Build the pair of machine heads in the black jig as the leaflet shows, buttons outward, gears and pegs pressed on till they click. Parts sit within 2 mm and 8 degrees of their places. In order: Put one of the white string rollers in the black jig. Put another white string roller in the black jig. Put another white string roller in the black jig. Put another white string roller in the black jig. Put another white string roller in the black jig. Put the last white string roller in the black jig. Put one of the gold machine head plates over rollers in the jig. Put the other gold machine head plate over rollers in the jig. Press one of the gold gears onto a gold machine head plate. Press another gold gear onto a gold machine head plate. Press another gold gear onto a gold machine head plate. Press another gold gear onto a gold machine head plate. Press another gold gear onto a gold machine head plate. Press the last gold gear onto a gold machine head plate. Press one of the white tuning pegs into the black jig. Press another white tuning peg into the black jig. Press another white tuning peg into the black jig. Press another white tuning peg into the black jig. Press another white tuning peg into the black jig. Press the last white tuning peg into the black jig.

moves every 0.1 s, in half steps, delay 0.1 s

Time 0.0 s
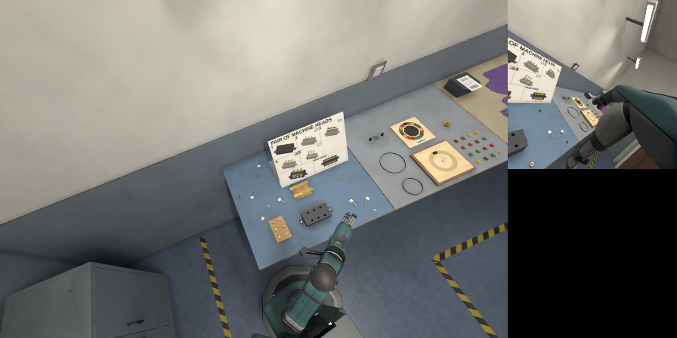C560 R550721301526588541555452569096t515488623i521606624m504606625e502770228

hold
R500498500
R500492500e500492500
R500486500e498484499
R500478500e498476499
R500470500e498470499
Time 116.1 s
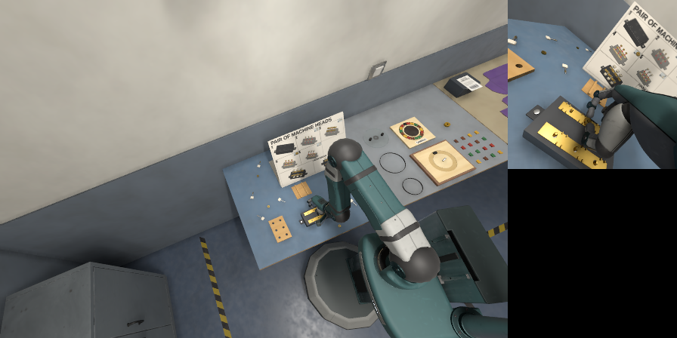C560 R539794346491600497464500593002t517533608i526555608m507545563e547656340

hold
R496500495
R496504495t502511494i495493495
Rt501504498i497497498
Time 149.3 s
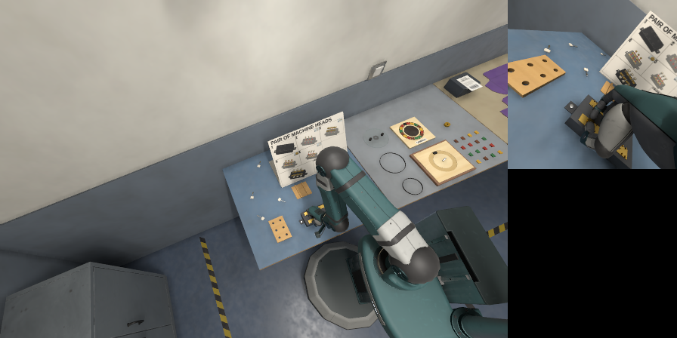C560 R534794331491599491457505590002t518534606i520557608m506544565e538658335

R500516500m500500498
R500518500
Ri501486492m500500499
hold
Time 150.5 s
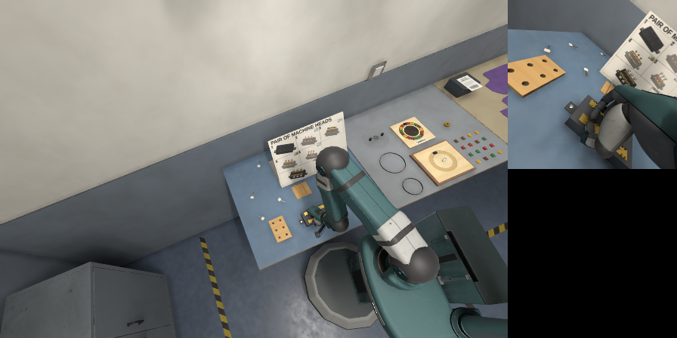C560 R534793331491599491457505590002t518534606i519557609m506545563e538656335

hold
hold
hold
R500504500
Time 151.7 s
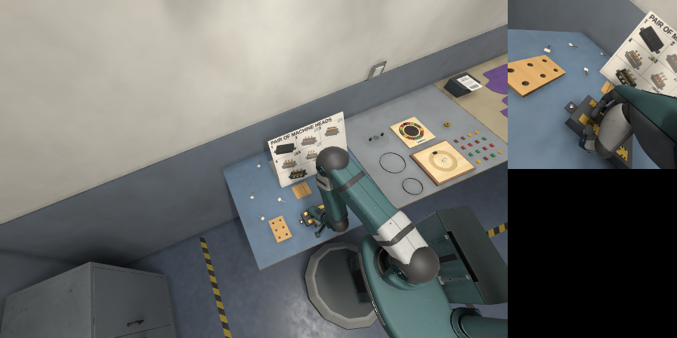C560 R534794331491599491457505590011t518528608i518563608m506544564e538657335

Rm500500506
Rt500501499m500501504
hold
hold
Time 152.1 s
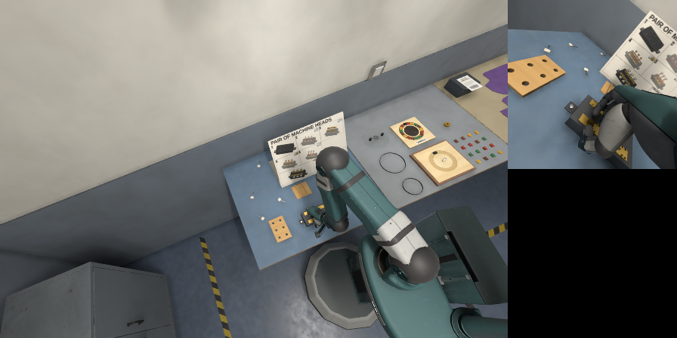C560 R534794331491599491457505590011t518528607i517566608m506543573e538657335

R500496500m500500501
R500486500e500486500
R500470500e500470500
R500456500e501456498
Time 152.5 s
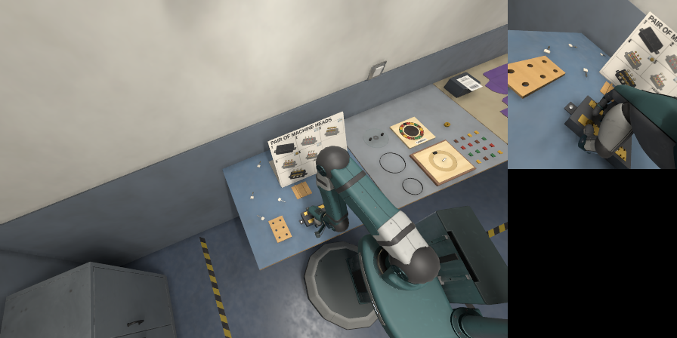C560 R534792331491599491457505590011t518529606i517566608m506543574e538654335

R500452500e501452498
R500456500e500456500
R500456500e500456500
R500456500e500456500
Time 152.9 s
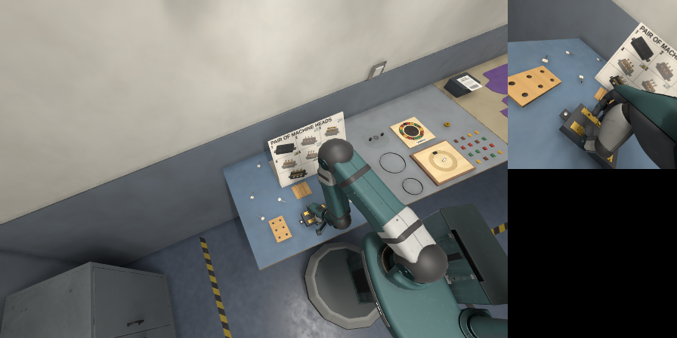C560 R534783331491599491457505590011t518529606i517566608m506543574e538646335

R501458498e500458500
R501462498e499464502
R500472500e497474505
hold
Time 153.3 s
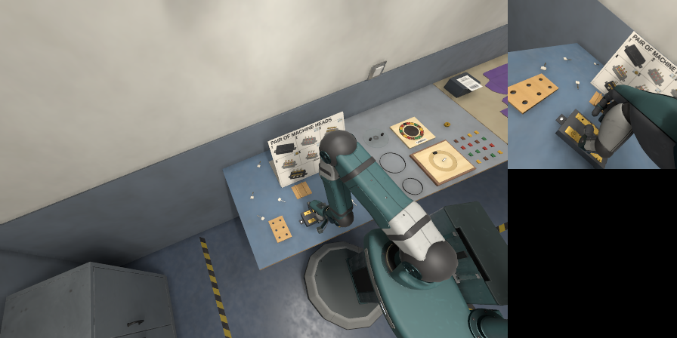C560 R534773331491599491457505590011t518529606i517566608m506543574e538636335

hold
hold
hold
hold
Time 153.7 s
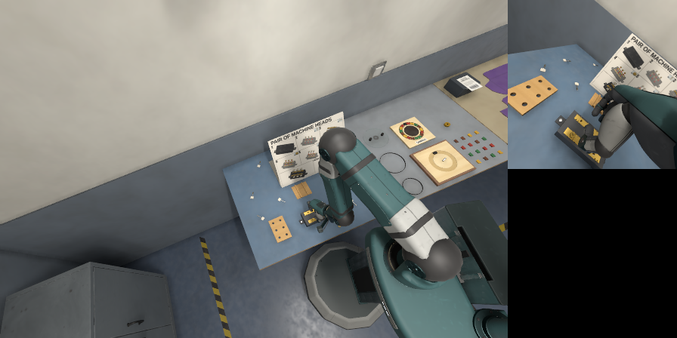C560 R534772331491599491457505590011t518529606i517566608m506543574e538635335

B500500499
B501500492
B502500477
B503500461
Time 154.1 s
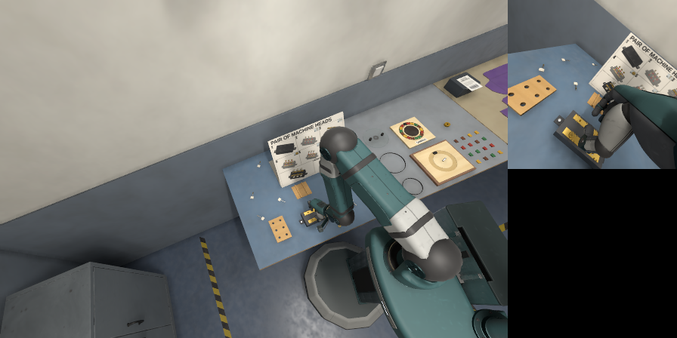C560 R535772332491599491458505591011t518529606i517566608m506543574e538635336

R501500503 B504500448
B505500439
B506500434
B506500433
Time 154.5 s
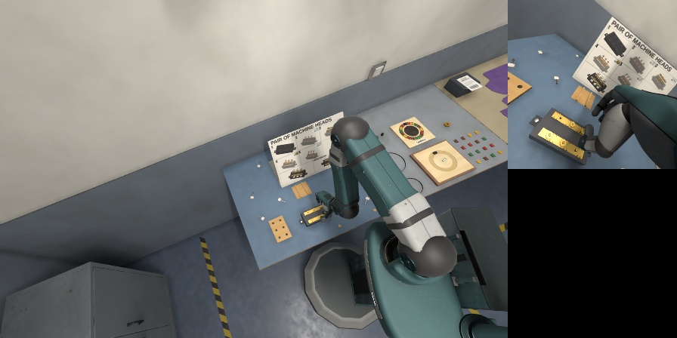C560 R546772344490599493477505597011t518529606i517566608m506543574e550635347

B505500436
B504500443
B503500454
B503500468
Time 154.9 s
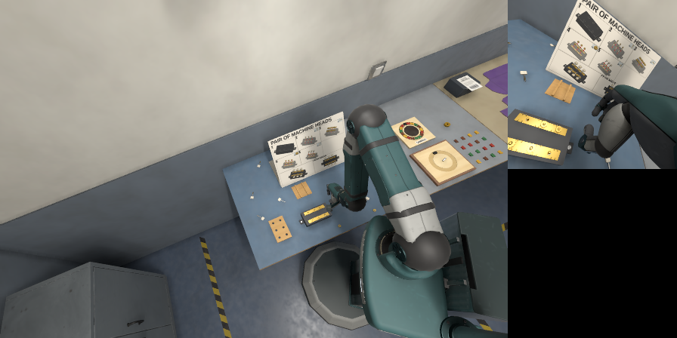C560 R557772352488599495494505600011t518529606i517566608m506543574e562635354

B501500485
R498500499
hold
hold
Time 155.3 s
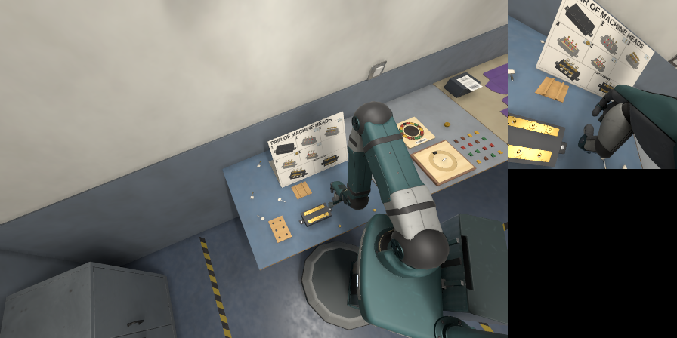C560 R559772353488599495496505600011t518529606i517566608m506543574e564635355

hold
R522508503501506498500t499498500i500501500
R549516506502512497500
R575522506501520496500
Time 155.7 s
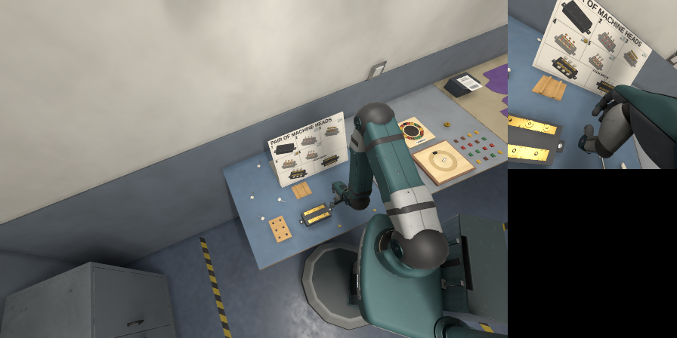C560 R564774354489599496501504600013t517527606i517567608m506543574e569637357

R592526506502524494500
R601530500502526494500
R604532492502528494500
R605532483503528492500
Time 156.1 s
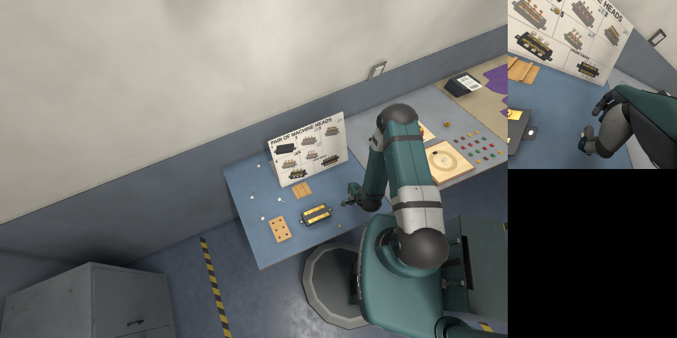C560 R582779354492600498518503598013t517527606i517567608m506543574e584643359

R605530476501528491500
R602530469500528493500
R595534465500526493500
R578538465500522493500
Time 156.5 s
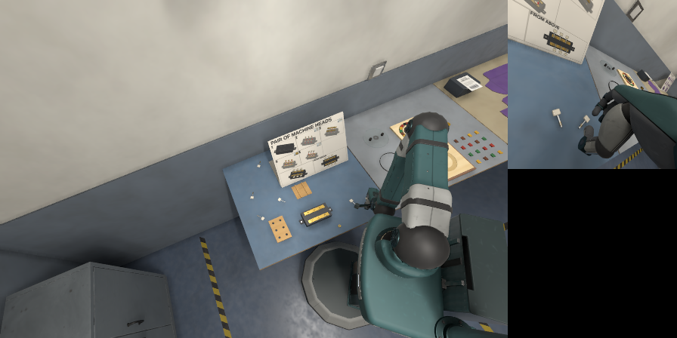C560 R606787348497600500541501591013t517527606i517567608m506543574e613654354

R558544471499516494500
R534544482499510497500
R515538491
R508528496
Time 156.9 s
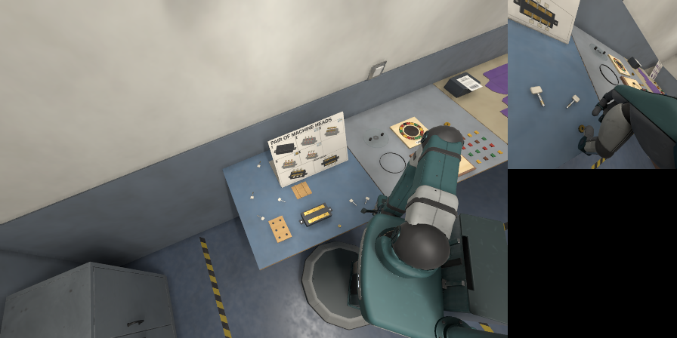C560 R614796344499600500548500588013t517527606i517567608m506543574e621662350

R504516498
R501506498500500500500
hold
R500500500
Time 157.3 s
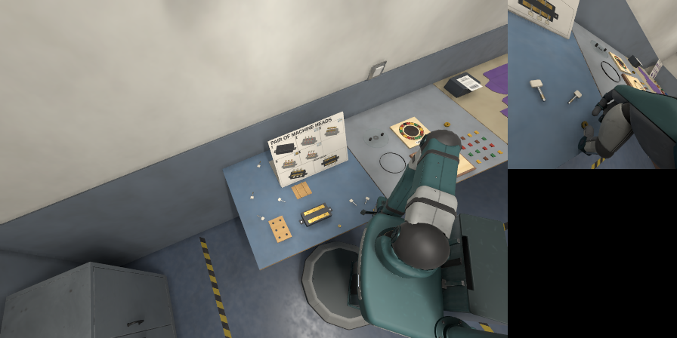C560 R614799344500600500548500587013t517527606i517567608m506543574e622666349

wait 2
R500506500
R500514500
R500516500
R500516500
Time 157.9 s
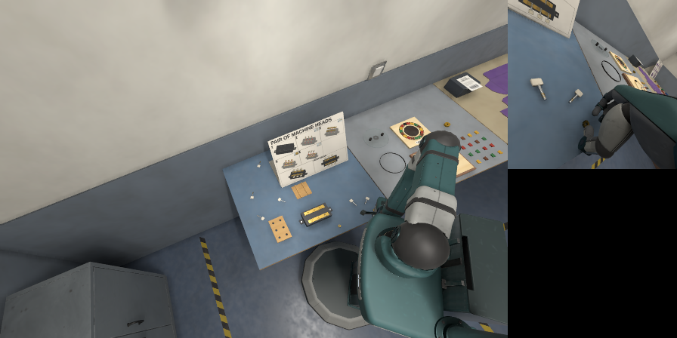C560 R614801344500600500548500587013t517527606i517567608m506543574e622668349

R498514499
R500510500
hold
hold
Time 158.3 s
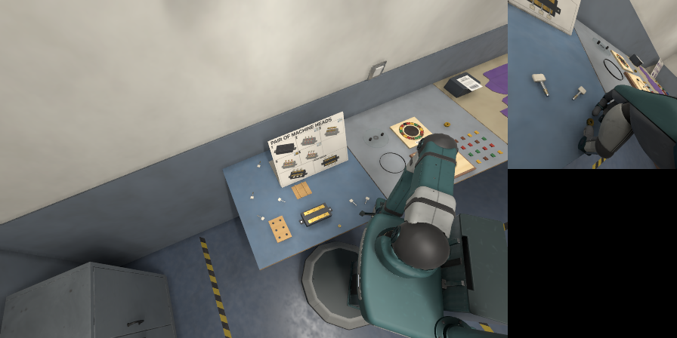C560 R614803344500600500548500588013t517527606i517567608m506543574e622670349

Rt501505500i501495500
hold
Ri500495500
Rt500502500i500495500
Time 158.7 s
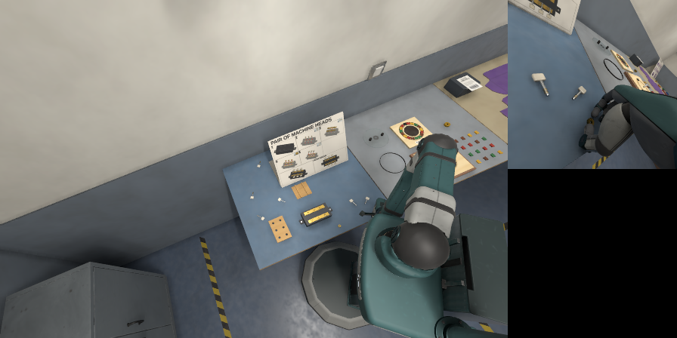C560 R614803344500600500548500587007t518531606i518562608m506543574e622670349

Ri501495500
Rt500502500i501495500
Rt500503500i501495500
Rt500502500i500497500
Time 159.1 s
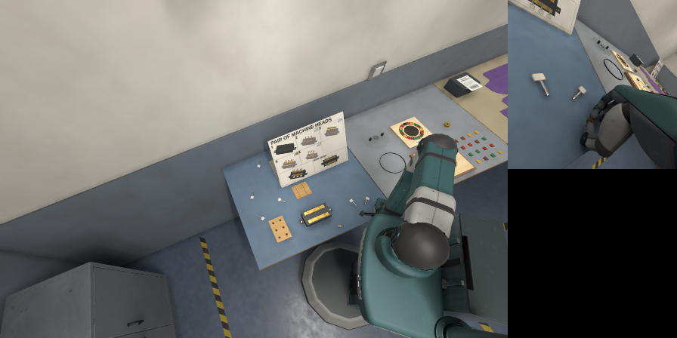C560 R614803344500600500548500587002t518533607i519557608m506543574e622670349

Rt500501499i500498498m500500499
Rt500502498i500497497m500500497
hold
R500502500t501504498i501496498m500500497
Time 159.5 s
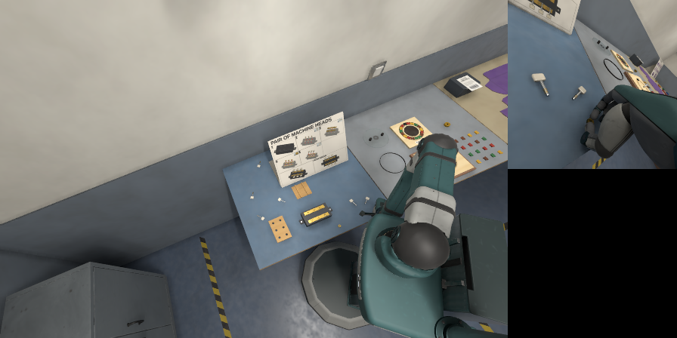C560 R614803344500600500548500587002t518533606i518557608m506544572e622670349

Rt500503499m500500497
Rm500500497
Rm500500497
R500498500
R500478500m500500497
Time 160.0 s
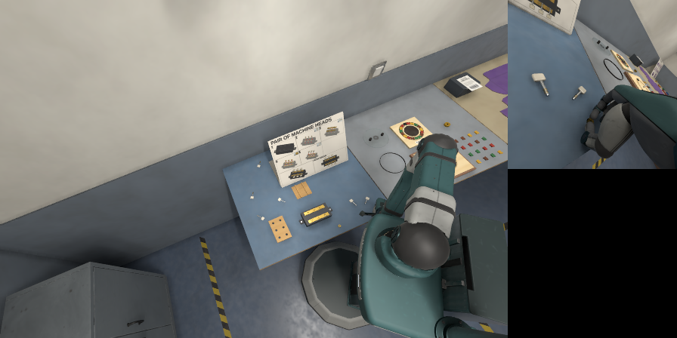C560 R614803344500600500548500587002t518534606i519557608m507544568e622670349

R497456501
R491438503500496500500
R481432507500492500500m500501499
R452454514500482500500
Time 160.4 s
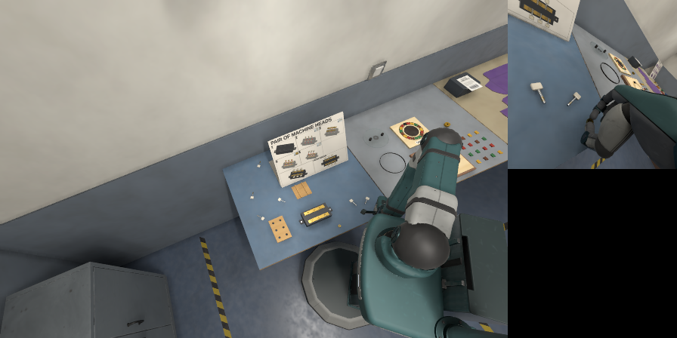C560 R613793344500600500547500588002t518533607i519557608m507544565e620658351

R424482521500470500500
R409498521500466500500
R405500514500464500500
R405500507500464500500
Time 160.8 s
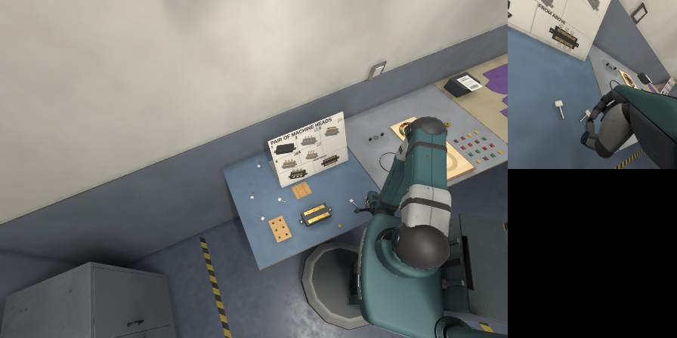C560 R599789348500600500529500596002t518533607i519557608m507545565e606657356

R405500502502466501500
R405500495501466503500
R407500489499466502500
R408500483500464500500
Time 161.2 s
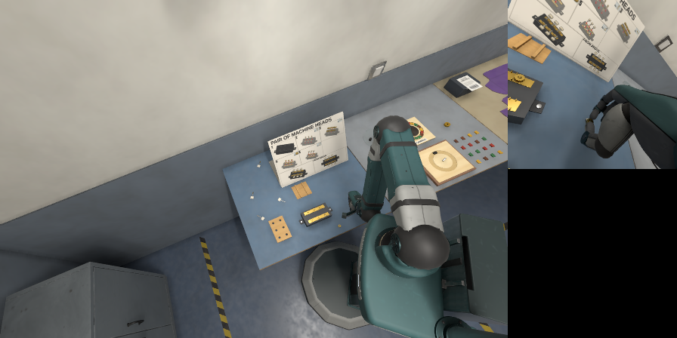C560 R579789348500600500503500600002t518533607i519557608m507545565e584658360

R410500477500464500500
R415500473499466502500
R422500470501470503500
R439500472501476503500t500504498i500496499
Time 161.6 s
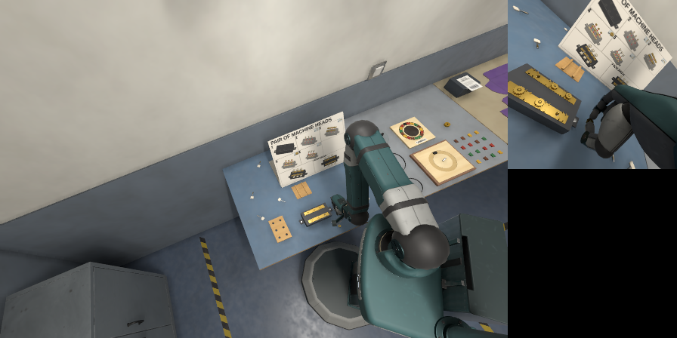C560 R561789343501600500476500597002t518533607i519557608m507545565e561658358

R458500480499482502500
R474500485500488500500
R484500492500494500500
R491500496499498502500
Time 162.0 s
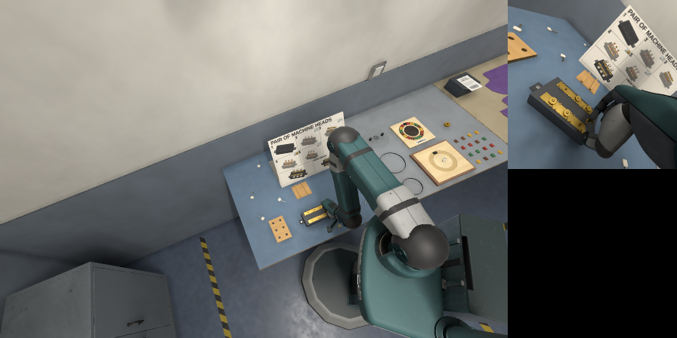C560 R551789339500600500462500593002t517533607i518557609m507545565e549659354

hold
hold
hold
R501506498
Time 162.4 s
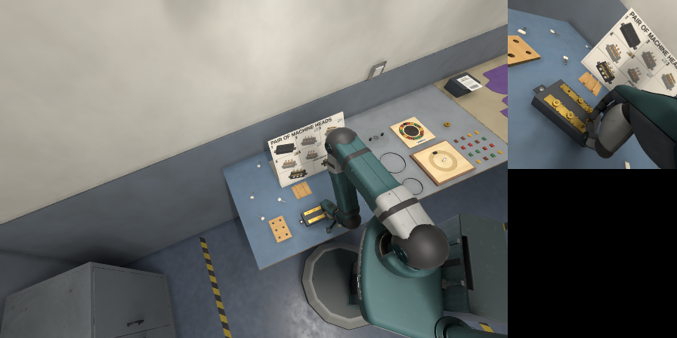C560 R550789338500600500462500592002t517533607i518557609m507545565e548659354

R501514498
R501516498
R500512500
R500510500
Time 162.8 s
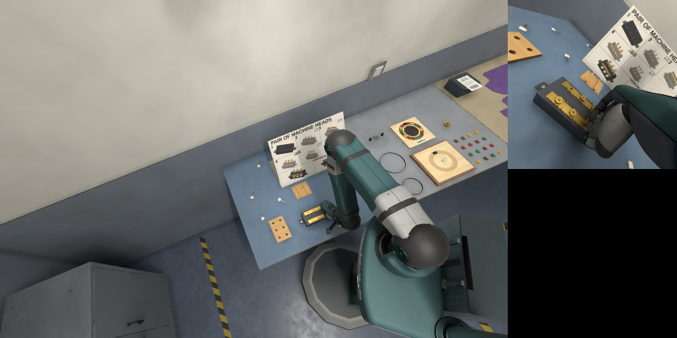C560 R550791338500600500462500592002t517533607i518557609m507545565e548662354

R500508500
R500506500
R500506500
hold
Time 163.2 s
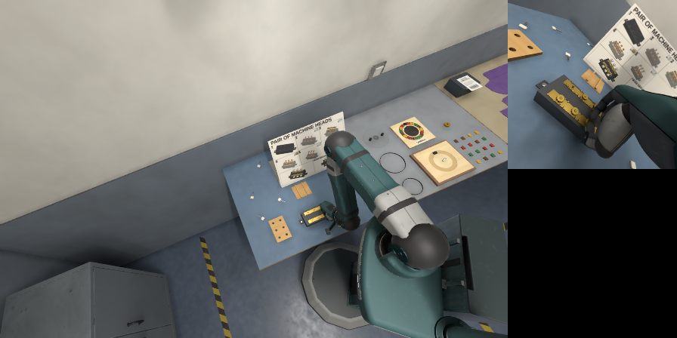C560 R550793338500600500462500592002t517533607i518557609m507545565e548664354

hold
hold
R502504501t501507496i501493496
R502508501t501511494i502489494
R500510500t502513492i503487492m500500499
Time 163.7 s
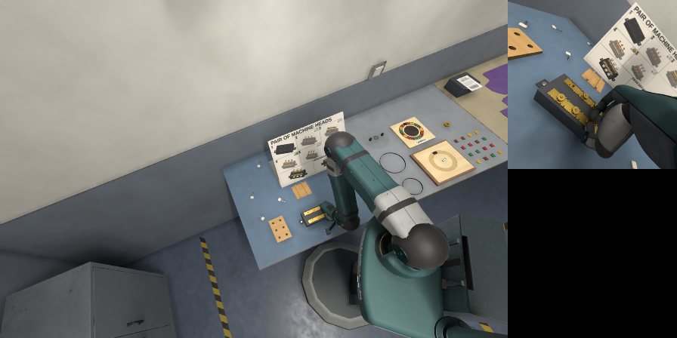C560 R550794338500600500462500592002t517534606i518557609m507545565e548664354

R500514500
R500516500
R500518500t502513494m500500499
hold
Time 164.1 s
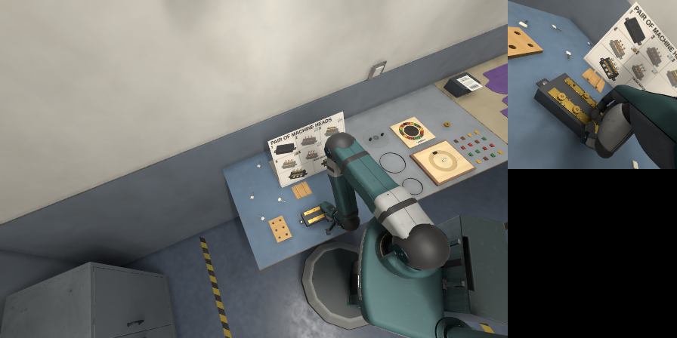C560 R550794338500600500462500592002t518534605i518557608m507545564e548665354

hold
hold
hold
R500508500
R500500500
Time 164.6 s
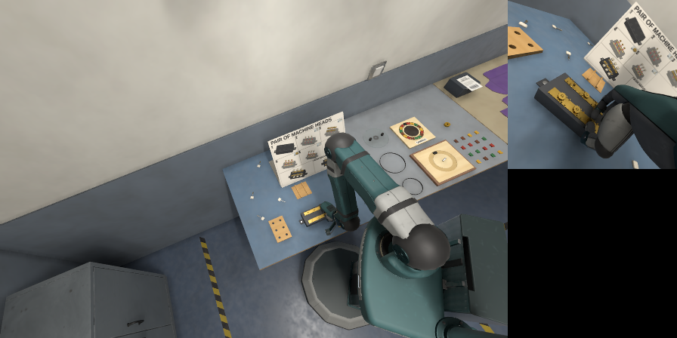C560 R550794338500600500462500592002t518534606i518557608m507545563e548665354

R500496500
R500492500
R500492500
hold
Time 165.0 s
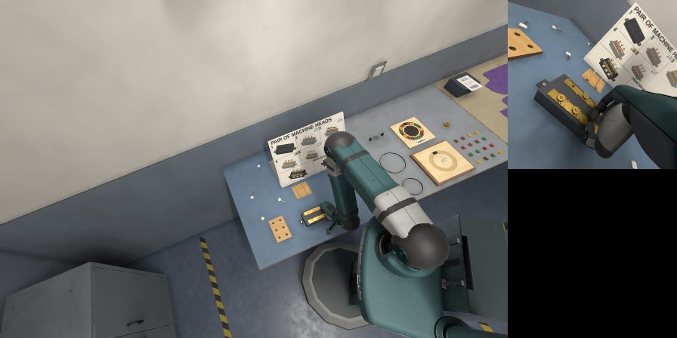C560 R550793338500600500462500592002t518534607i518557609m507545563e548664354

hold
hold
R500504500
R500506500t501510494i502490494
R500504500t500504498i500496498
